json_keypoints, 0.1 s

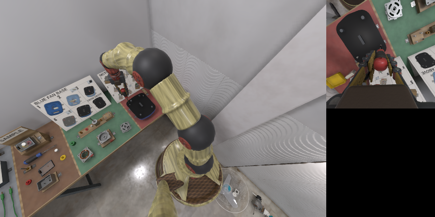R 625 287 1047, 1 0 -100, 4 100 0, 30. Camera 41 174 1704, 47 -16 -87, -32 -95 0
{"arm": {"points": [623.7, 286.4, 1167.3, 623.8, 261.5, 1047.3, 625.8, 311.8, 1047.4]}}

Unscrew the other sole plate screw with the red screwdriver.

{"arm": {"points": [623.3, 285.5, 1165.3, 623.4, 275.3, 1045.3, 624.0, 296.6, 1045.4]}}
